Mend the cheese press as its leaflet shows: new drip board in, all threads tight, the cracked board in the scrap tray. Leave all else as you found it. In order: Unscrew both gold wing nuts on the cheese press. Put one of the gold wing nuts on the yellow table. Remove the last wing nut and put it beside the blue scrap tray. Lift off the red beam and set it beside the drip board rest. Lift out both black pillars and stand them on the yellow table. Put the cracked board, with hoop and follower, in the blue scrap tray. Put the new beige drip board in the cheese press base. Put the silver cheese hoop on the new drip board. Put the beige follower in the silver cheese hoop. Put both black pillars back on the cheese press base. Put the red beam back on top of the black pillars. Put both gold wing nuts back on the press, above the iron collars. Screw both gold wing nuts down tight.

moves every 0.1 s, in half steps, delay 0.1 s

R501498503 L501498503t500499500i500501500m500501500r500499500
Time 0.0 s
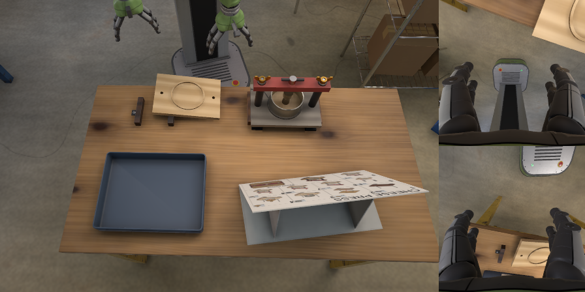C565 R420707463500600500597500525126t518426647i518574647m482574647r482426647e435669534 L505712451500600500403500475126t518574647i518426647m482426647r482574647e522664525

R512494498t500505500i500495500m500495500r500505500 L513492499500488500500t500495500i500505500m500505500r500495500
R529490493500502500500 L532480492500468500500i500505500m500505500
R549484488e497486492 L547470487500452500500t500495500i500505500m500505500r500495500e506496492
R564478484500504500500t500503500i500496500m500496500r500504500e497488486 L551468487500444500500t500497500i500504500m500504500r500496500e513492484
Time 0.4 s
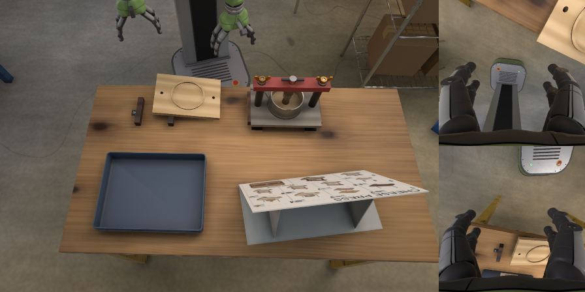C565 R426705461500600500597500524121t518431647i518569647m482569647r482431647e434667533 L510708449500600500411500455121t518569647i518431647m482431647r482569647e524663524

R571476483t500503500i500496500m500496500r500504500e498498488 L549470486500440500500t500497500i500505500m500505500r500495500e513488484
R573474482498504499500t500503500i500496500m500496500r500504500e501490472 L547470487500438500500t500497500i500504500m500504500r500496500e507494490
R574474480500506500500t500503500i500496500m500496500r500504500 L543472490500440500500t500497500i500504500m500504500r500496500
R574474480501506498500t500503500i500496500m500496500r500504500 L540474489501440498500t500497500i500504500m500504500r500496500
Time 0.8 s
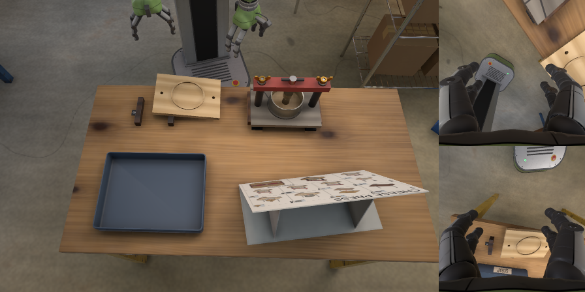C565 R441700456499600500598501521113t518435647i518564647m482564647r482436647e434665528 L520702446500600499440499420112t518565647i518437647m482437647r482563647e527662520

R573474482499506497500t500503500i500496500m500496500r500504500 L539476491501440498500t500497500i500504500m500504500r500496500
R573474482499506497500t500503500i500496500m500496500r500504500 L539474491500440500500t500497500i500504500m500504500r500496500
R576474480499506497500t500503500i500496500m500496500r500504500 L539474491500438500500t500497500i500504500m500504500r500496500
R576474480501508498500t500503500i500496500m500496500r500504500 L537476490500438500500t500497500i500504500m500504500r500496500
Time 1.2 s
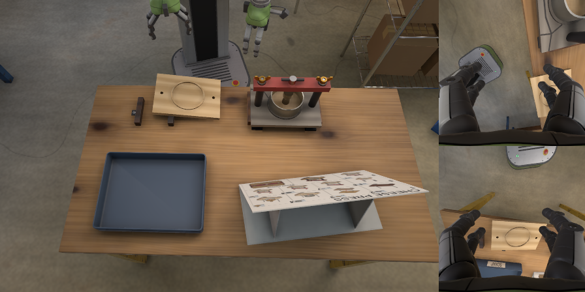C565 R457695451499600500599501516104t518439647i518559647m482559647r482441647e437660520 L529697443500600500482500402103t518561647i518442647m482442647r482558647e529659517

R574474480500508500500t500503500i500496500m500496500r500504500 L536476492500440500500t500497500i500504500m500504500r500496500
R573474482498506499500t500503500i500496500m500496500r500504500 L536476492501440498500t500497500i500504500m500504500r500496500
R573474482499506497500t500503500i500496500m500496500r500504500 L536476492501440498500t500496500i500504500m500504500r500496500
R573474482499506497500t500504500i500496500m500496500r500504500 L536476492500440500500t500496500i500504500m500504500r500496500
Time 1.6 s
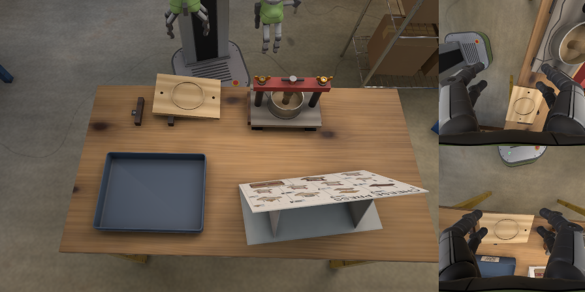C565 R474689446499600500599501511095t518443647i518554647m482554647r482446647e443654511 L537692441500600500527500404094t518557647i518446647m482446647r482554647e532657513

R573472482499506497500t500504500i500496500m500496500r500504500 L536476492500440500500t500496500i500504500m500504500r500495500
R574472480499506497500t500504500i500496500m500496500r500504500 L537476490500440500500t500497500i500505500m500505500r500495500
R574474480499506497500t500503500i500496500m500496500r500504500 L539474491500440500500t500497500i500505500m500505500r500495500
R571474481498506499500t500503500i500496500m500496500r500504500 L539474491500440500500t500496500i500505500m500505500r500495500
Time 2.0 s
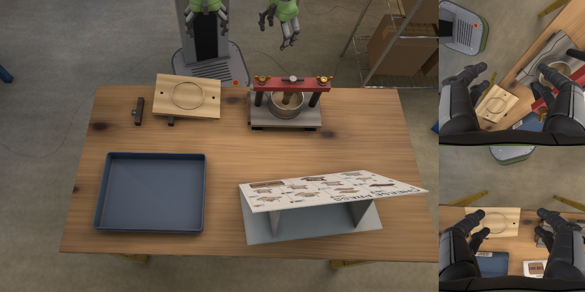C565 R490684441500600500600500506086t518447647i518550647m482550647r482450647e452649502 L545687438500600500567500426085t518552647i518451647m482451647r482549647e536652510

R571474481498506499500t500504500i500496500m500496500r500504500 L540472489498438499500t500496500i500505500m500505500r500495500
R571474481499506497500t500504500i500496500m500496500r500504500 L542472490500438500500t500496500i500505500m500505500r500495500
R571474481499506497500t500504500i500496500m500496500r500504500 L544470489500440500500t500496500i500505500m500505500r500495500
R569474482t500503500i500495500m500495500r500505500 L547468487501440498500t500496500i500505500m500505500r500495500
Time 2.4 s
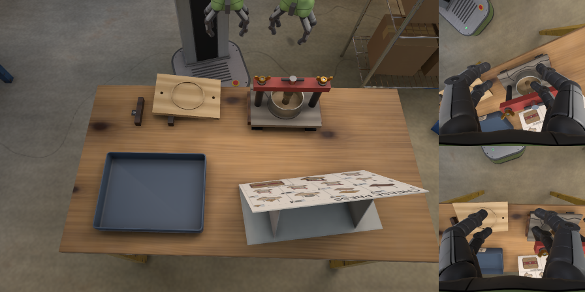C565 R506679436499600500600501501077t518452647i518545647m482545647r482455647e463644493 L554681435499600500593501464075t518547647i518457647m482457647r482543647e540646506

R557478483499504497500t500503500i500495500m500495500r500505500 L546470489501444498500t500496500i500505500m500505500r500495500
R545482487t500503500i500495500m500495500r500505500 L543470490498452499500t500496500i500505500m500505500r500495500
R527490494t500504500i500495500m500495500r500505500 L529476493498468499500t500495500i500505500m500505500r500495500
R509494499498500499500t500504500i500495500m500495500r500505500 L512488498t500495500i500505500m500505500r500495500
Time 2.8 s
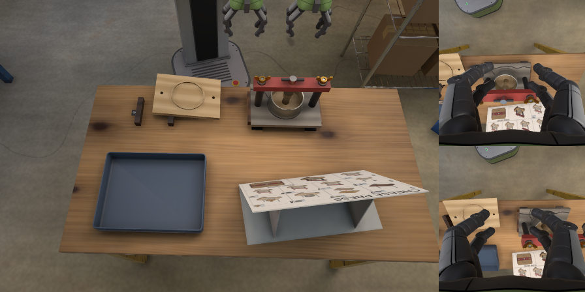C565 R517675433500600501600500499068t518456647i518540647m482540647r482460647e470640488 L564676432500600500600500498064t518542647i518462647m482462647r482537647e544641502

Rt500504500i500495500m500495500r500505500 Lt500495500i500505500m500505500r500495500
Rt500505500i500495500m500495500r500505500 L496498505500500500500t500495500i500505500m500505500r500495500
Rt500505500i500495500m500495500r500505500 Lt500495500i500505500m500505500r500495500
Rt500505500i500495500m500495500r500505500 Lt500495500i500505500m500505500r500495500
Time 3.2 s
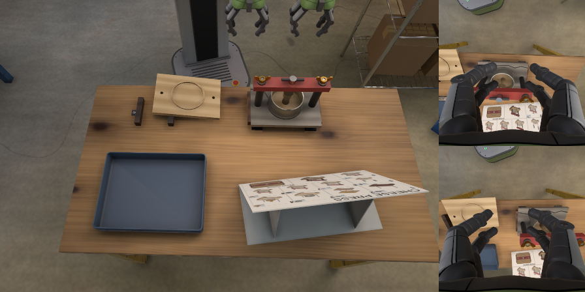C565 R516675433500600500600500499057t518461647i518534647m482534647r482466647e470640488 L564675432500600500600500500052t518536647i518468647m482468647r482532647e545640502

Rt500505500i500495500m500495500r500505500 Lt500495500i500505500m500505500r500495500
Rt500505500i500495500m500495500r500505500 Lt500495500i500505500m500505500r500495500
R494498504t500505500i500494500m500494500r500506500 L497496503t500495500i500505500m500505500r500495500
R494498504t500506500i500494500m500494500r500506500 Lt500494500i500505500m500505500r500495500
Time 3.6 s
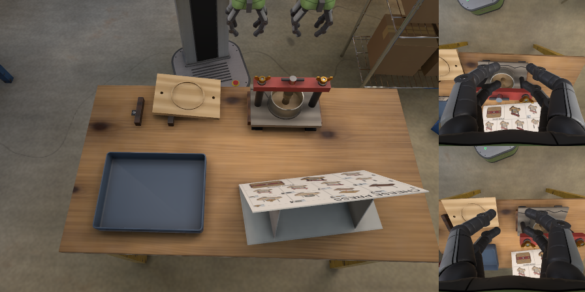C565 R516675433500600500600500499045t518467647i518529647m482529647r482471647e470640488 L564675432500600500600500499040t518530647i518474647m482474647r482526647e544640502

Rt500506500i500494500m500494500r500506500 Lt500494500i500505500m500505500r500495500
Rt500506500i500494500m500494500r500506500 Lt500494500i500505500m500505500r500495500
Rt500506500i500494500m500494500r500506500 Lt500494500i500505500m500505500r500495500
Rt500506500i500494500m500494500r500506500 Lt500494500i500505500m500505500r500495500
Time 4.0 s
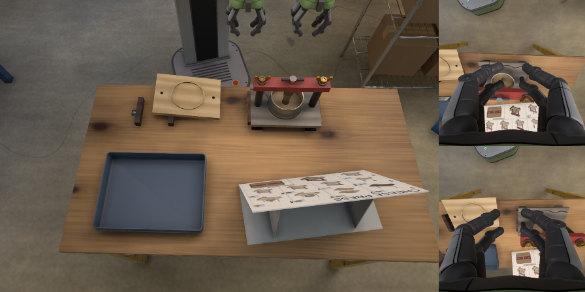C565 R516675433500600500600500499031t518475647i518522647m482522647r482478647e470640488 L564675432500600500600500499027t518523647i518479647m482479647r482520647e544640502

Rt500506500i500494500m500494500r500506500 Lt500494500i500505500m500505500r500495500 B502500500
Rt500506500i500494500m500494500r500506500 Lt500494500i500505500m500505500r500495500 B509501500
Rt500506500i500494500m500494500r500506500 Lt500494500i500505500m500506500r500495500 B518502500
Rt500506500i500494500m500494500r500506500 Lt500494500i500506500m500506500r500494500 B528503499
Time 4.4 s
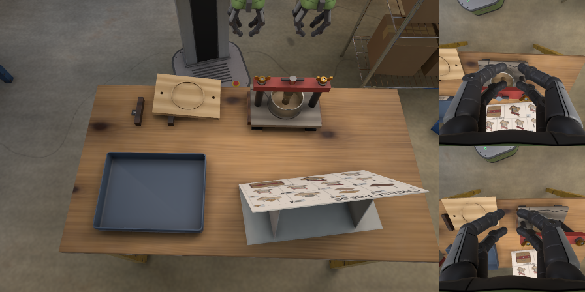C565 R517674430500600499600500499016t518482647i518515647m482515647r482485647e471640485 L564674430500600500600500499014t518515647i518485647m482485647r482515647e546640498

Rt500506500i500494500m500494500r500506500 Lt500494500i500506500m500506500r500494500 B536504499
Rt500506500i500494500m500494500r500506500 Lt500494500i500506500m500506500r500494500 B542505499
Rt500506500i500494500m500494500r500506500 Lt500494500i500506500m500506500r500494500 B545505499
Rt500506500i500494500m500494500r500506500 Lt500495500i500506500m500506500r500494500 B546505499
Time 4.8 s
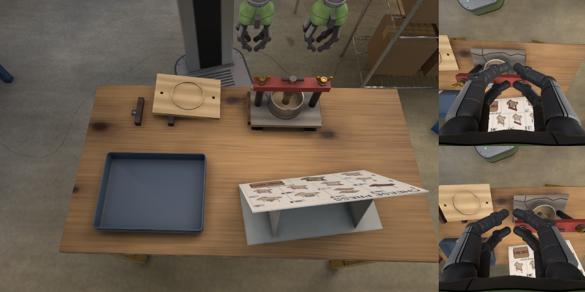C565 R523675412500600500600500499002t518490647i518508647m482508647r482492647e477640468 L571675412500600500600500499000t518508647i518492647m482492647r482508647e552640482

Rt500506499r500504499 Lt500496499i500506498m500506498r500494498 B543505499
Rt500503499i500495498m500494498r500506498 Lt500492496i500512494m500512494r500488494 B538505499
Rt500505498i500492496m500492496r500508496 Lt500495498i500507497m500507497r500493497 B532504499
B523502499
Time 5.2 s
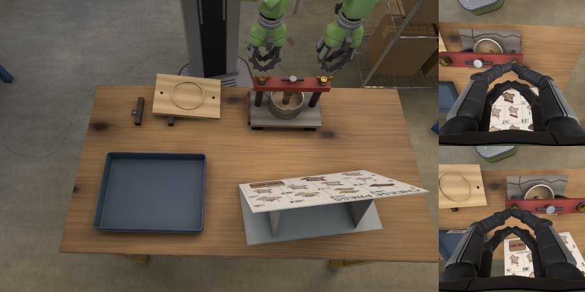C565 R529675397500600500600500499000t518493647i518505647m482506648r482494647e483640453 L577675396500600500600500499000t518506647i518494647m482494647r482506647e558640466

Ri500493497r500508497 B513501499
Lt500496498
Rt500504498i500494497m500493497r500507497 Lm500506497r500494497
Li500506497
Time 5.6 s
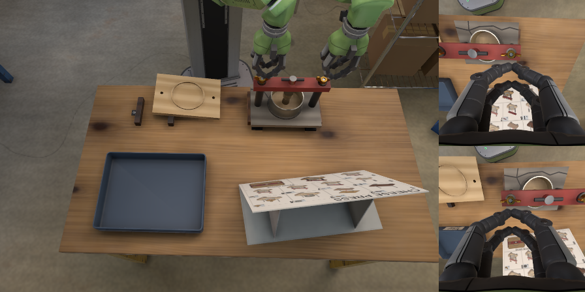C565 R530675394500600500600500498000t518493647i518505647m482506647r482494647e484640450 L577675393500600500600500499000t518506647i518494647m482494647r482506647e559640463

Rm500494497r500506497
Rt500503498
Lt500497498i500505498m500505498r500495498
Ri500495497
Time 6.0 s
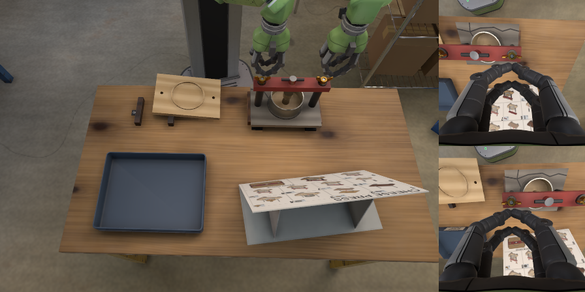C565 R530675394500600500600500498000t518493646i518505647m482506647r482494647e484640450 L577675393500600500600500499000t518506647i518494647m482494647r482506647e559640463

Rm500494497
Ri500495498
Ri500495498r500505497
Rm500495497
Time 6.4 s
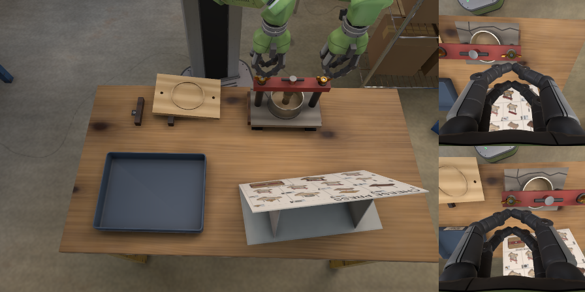C565 R530675394500600500600500498000t518493646i518505646m482506647r482494647e484640450 L577675393500600500600500499000t518506646i518494647m482494647r482506647e559640463

Rt500503499i500495498 Lr500496498
Lm500504498
Rm500495498
Li500504498
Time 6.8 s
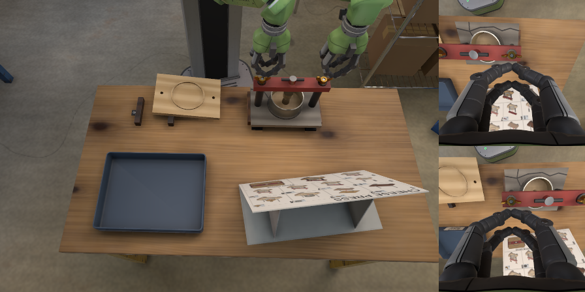C565 R530675394500600500600500498000t518493646i518505646m482506646r482494646e484640450 L577675393500600500600500499000t518506646i518494647m482494647r482506647e559640463

Rr500504498
Rt500502498m500495498 Lt500497499m500504498r500496498
Ri500496498
R497500501498498499500 L497498501498502499500
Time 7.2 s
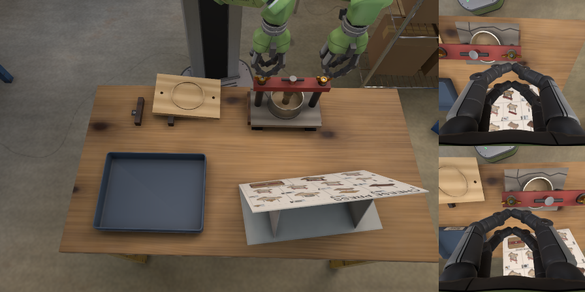C565 R530675394500600500600500498000t518492646i518505646m482506646r482494646e484640450 L577675393500600500600500499000t518506647i518493647m482494646r482506646e559640463

R500506496489490495500i500496498 L500504496488510503500t500498498m500504498
R502512490477482492500t500503499e489540519 L500514489477518508500e505528504
R504516491469476491500m500496498 L502518490470524509500
R502518494467476490500 L500516496466524509500
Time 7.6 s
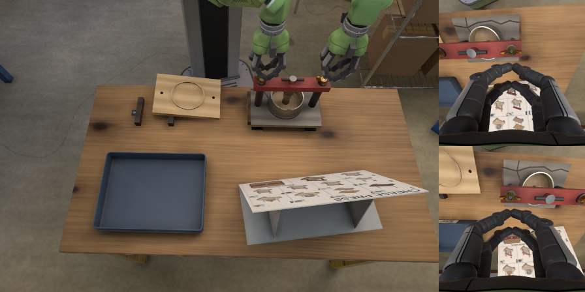C565 R531678391505599486599497511000t518492646i518505646m482506646r482494646e482648454 L578678390494599487599504486000t518507646i518494646m482494646r482506646e560647466

R500520500466476492500 L500518500465524506500
R499520502466476494500r500504498e470550544 L500520500465524505500
R497524501467476495500 L500524500465524505500
R497528501468478497500 L499528502468522504500
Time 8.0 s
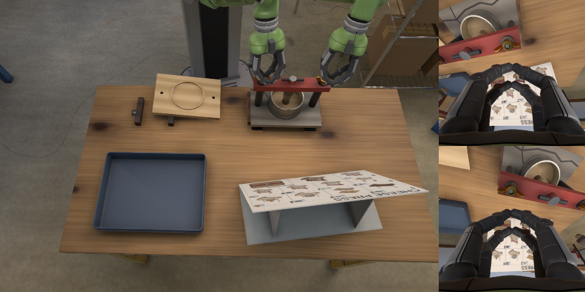C565 R531682390514592464596497529000t518492646i518505646m482507646r482494646e476660463 L578682389485592464595503468000t518507646i518494646m482494646r482506646e561660475

R497530501477486497500 L497530501478514501500
R499530502t500502499 L498530504
R514520508 L512520507m500503498r500497498
R528508516500500500500 L525508513
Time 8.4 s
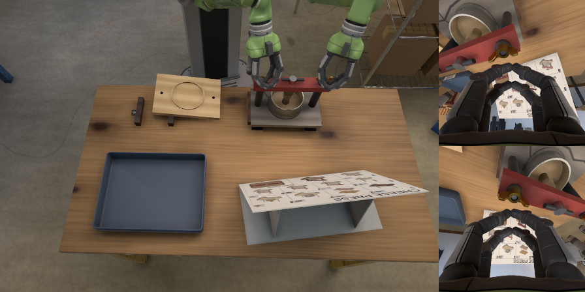C565 R533688391517588456594499535000t518492646i518505646m482507646r482494646e473665468 L579688390482588457592500462000t518507646i518494646m482494646r482506646e561666480

R530500526 L528500521
R523498532r500503498 L519498528
R511498524 L508496523
Rt500505499i500494498m500494498r500506498
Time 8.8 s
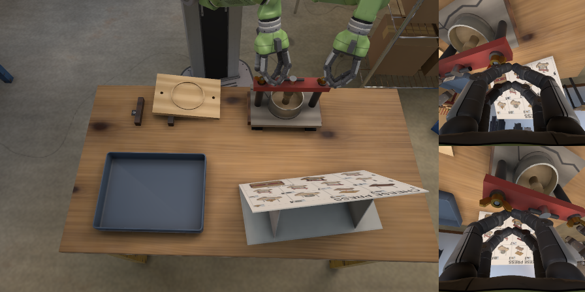C565 R538688395517588456594500535000t518491646i518505646m482506646r482493646e475665470 L583688393482588456592500462000t518507646i518494646m482493646r482506646e562666483

Rt500509497i500489495m500488495r500512495
Rt500513495i500484492m500483492r500517492
Rr500517492
Rm500483492r500517492
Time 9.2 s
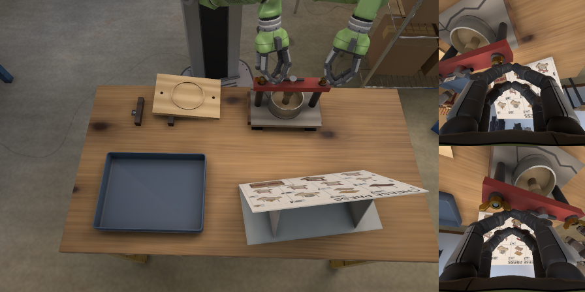C565 R538688395517588456594500535000t518493646i518504646m482505646r482494646e475665470 L583688394482588456592500462000t518507646i518494646m482493646r482506646e562666483

Ri500484492r500517492
Rt501509496i500487494m500486494r500514494
R498498506t501503498i500497498m500495498r500505498 L498502506
R496498520m500496498r500504498 L492502518500502500500
R492498534t500502499 L485504535i500503499
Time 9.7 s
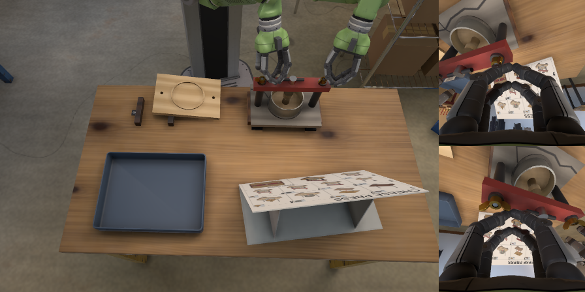C565 R538688396517588456594500535000t518492646i518505646m482506647r482494646e474666470 L583688394482588456592500462000t518507646i518494646m482493646r482506646e562666484

R478498536t500504498i500495498m500494497r500506497 L471504542i500502499
R463500530t500508496i500489495m500488494r500512494 L456502536t500497499
R450500511t501510494i500485492m500484491r500516491 L447500516
R446498490t500504498i500493497m500493496r500508496 L446500499
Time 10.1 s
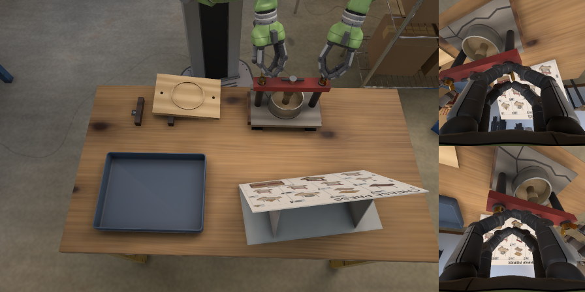C565 R533688402517588456593499536000t518494645i518505646m482506646r482494646e469668475 L577688401482588456592500461000t518507646i518495646m482493646r482506646e557669490

R453500473t501500500i500497499m500497499r500503499 L455500483
R463500464 L468500469t500498499
R481500459499500502500i500497499 L488498462t500496498i500504498m500505498r500495498
R500500461t500501499m500497498r500503498 L507498459t500492496i500510494m500511494r500489494
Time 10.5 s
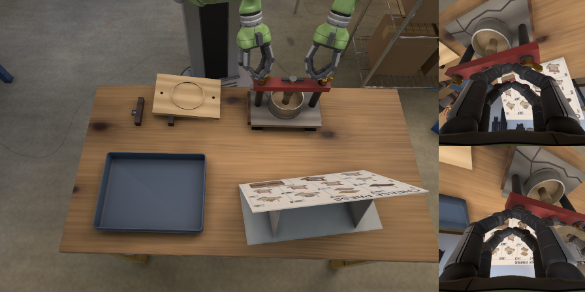C565 R524688397517588456594499535000t519492646i518506646m482507646r482494646e467668473 L569689397482588457592500461000t519507646i518494646m482493646r482506646e556669487

R519498467 L526498465t500490495i500514492m500515492r500485492
R534496477 L541498472t499497498i500506497m500507497r500494497
R544496493 L548498484t499502500i500502499m500502499r500498499
R550500506r500503499 L551502498
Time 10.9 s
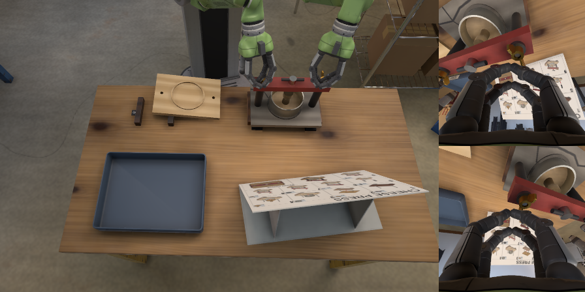C565 R527688391517588456594500535000t519491646i518504646m482507646r482494645e470666469 L573688391481588457592500461000t519504644i518493646m482494645r482506645e559666481

R548502521 L543502516t500505502i500497502m500497502r500503502
R539504536i500501500 L532498531t500504501i500498501
R520500545 L514496543t500507501i500500501m500499501r500501501
R501496548 L495498548t500502500i500503498m500500499r500500499
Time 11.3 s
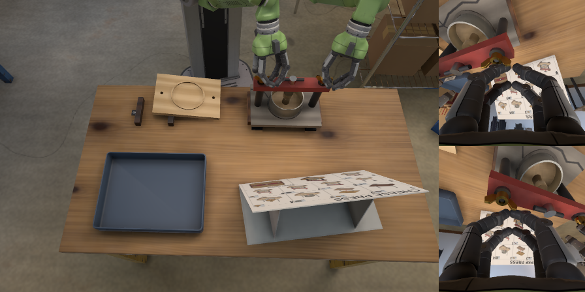C565 R538688394516588456594500535000t519491646i518505646m482507646r482494646e475666470 L583688392481588457592500461006t518510646i518488648m482492647r482508647e562666483

R482496542t500507497i500493496m500491496r500509496 L476500546t500495497i500511494m500508495r500492495
R466498533t500512495i500486493m500484493r500515493 L463504541t500489496i500517492m500514493r500486493
R456500516t500511495i500485492m500483492r500517492 L455504529t500490496i500513494m500514493r500486493
R450502500i500484493 L451504514i500508496
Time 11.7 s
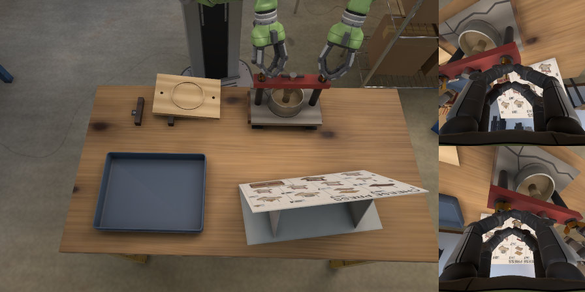C565 R534687402517588456593500536000t518495644i518506646m482506645r482495645e470668474 L578687400482588456592499461000t518510645i518499642m482494645r482506645e558669489

R449504482t501508497m500483492 L451508496t500496498i500497501m500504498r500496498
R454506471i500483493m500484493r500516493 L453510482t500491497i500498501m500507497r500493497
R465506465t501507497i500481491m500482492r500517492 L464508472t500483494i500500501m500513494r500487494
R478504465t501507497r500518492 L479504467
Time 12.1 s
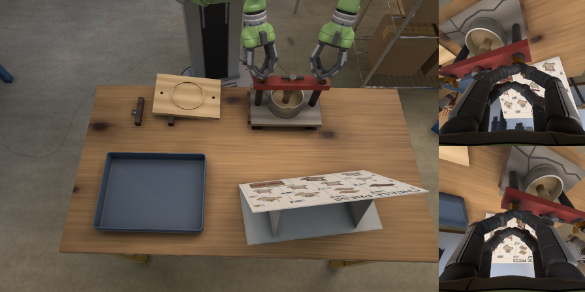C565 R527687397517588456593500536000t518498644i518508648m482505646r482495646e467668473 L573688397483588456592499462000t519520648i518504640m482494645r482506645e556669487

R501502468i500480490 L500500465i500503498
R524498474 L522500468t500487495i500504498m500511495r500489495
R541500485 L539502475t499491497m500510496r500490496
R551502498 L546502485t499496499i500503499m500505498r500495498
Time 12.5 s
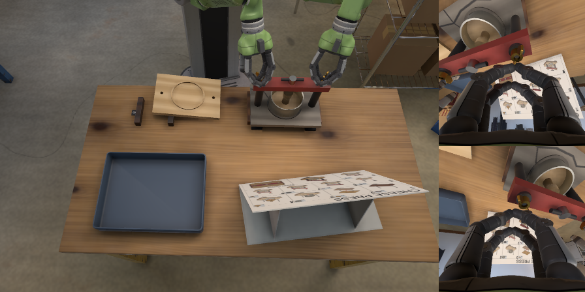C565 R528687391517588456594500535000t518496645i518507647m482505646r482495646e472666468 L574687391482589457592500461000t519509646i518497643m482494645r482506645e560666481

R546500513t500509496 L545504502t499498500m500506498
R540504528t500510496 L538506518
R526502540t500504499i500490495m500490496r500510496 L523508534t500501501i500514495r500493498
R509498545t500501500i500494497m500494498r500505498 L507510544i500514495r500494498
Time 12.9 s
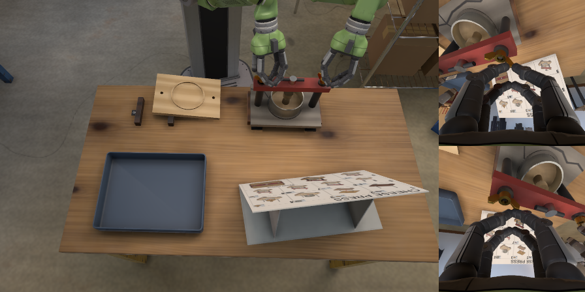C565 R537688394516588456594500535000t518496645i518506647m482505646r482495646e475665469 L581686392481588457592501461003t518507645i518488647m482494645r482506645e562666482

R487496545t500504498i500489495m500490496r500510496 L488508547t500498499i500512496
R472500536t500509496i500483491m500483492r500516492 L474508545t500496498i500513496m500508497r500492497
R461500520t501509496i500481490m500481491r500518491 L463510536t500495498i500511496m500510496r500490496
R453500504t501509496i500480490r500518491 L455510520t500493497i500509496m500511495r500489495
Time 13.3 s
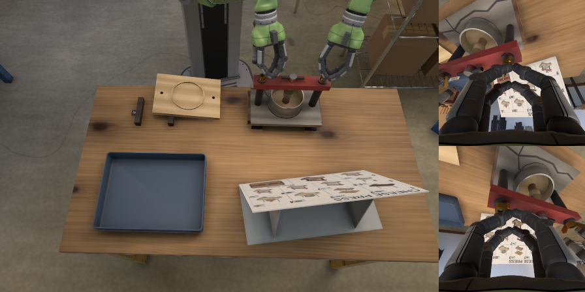C565 R534687401517588456593500536000t518496645i518507648m482505647r482495647e470668474 L578686399482588455592499461000t518508646i518497644m482494646r482506646e558669489

R452502486m500482491 L454510502t500491496i500507496m500512494r500488494
R452504475 L455510487t500490496i500504498m500510496r500490496
R461506483i500480490m500483491 L466508488t501491497i500501500m500508497r500492497
Rm500482491 Lt501491496i500503499m500509496r500491496
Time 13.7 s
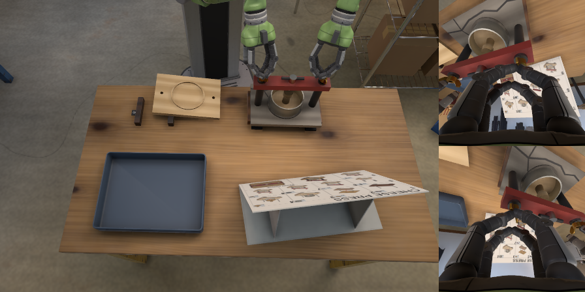C565 R527686398518588455593499536000t517500643i518508648m482505647r482494647e467668474 L571688398482588456592500461000t518510647i518499643m482494646r482506646e556669488

Ri500477489 Lt500491496i500506498m500511495r500489495
Ri500475488r500519491 Lt500490495i500508497m500513494r500488494
Lt500489495i500509496m500514493r500487493
R487510501 Li500510496m500515493r500485493
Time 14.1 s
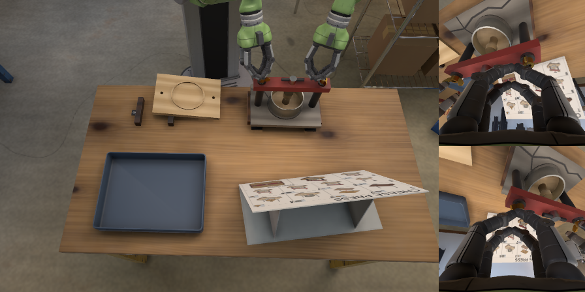C565 R526686398518588455594499535000t518501643i518511649m482505647r482495647e467668474 L569688398481588457592500461000t518509647i518499644m482494646r482506646e555669488

L492498499t500490496i500507497m500512495r500488495
L490498498t500497499i500498501m500503499r500498499
hold
Lt500497498
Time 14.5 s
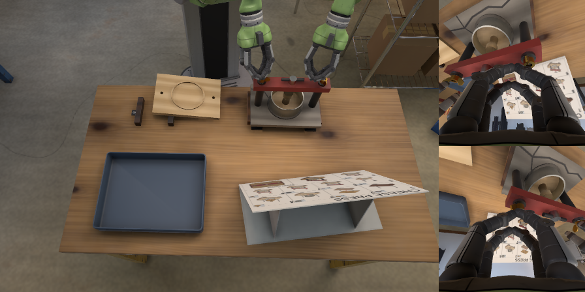C565 R526686398518588455594499535000t518501643i518511649m482505647r482495647e467668474 L569688398481588457592500461000t518510647i518497644m482494646r482506646e555669488

hold
Lm500503498
R486510496 L497496497
R485510480 L500496480
R490510467 L506498466
